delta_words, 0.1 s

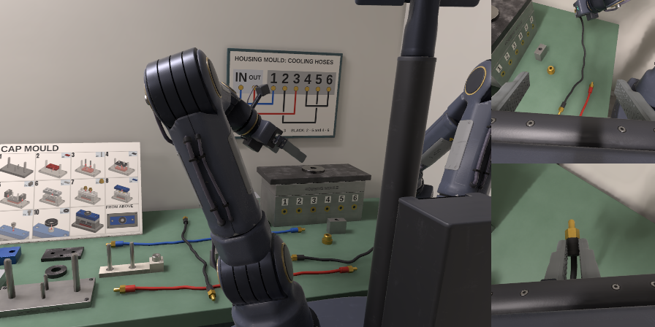R 528 416 1119, 37 76 54, 83 0 -56, 14. L 110 207 941, 75 56 35, 44 -3 -90, 110. Base. Camera 526, 1 25 97, 100 -4 0

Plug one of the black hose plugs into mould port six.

R left 26 up 6 away 20 ccw 9 close 14 L right 0 tipaway 0 B500500500
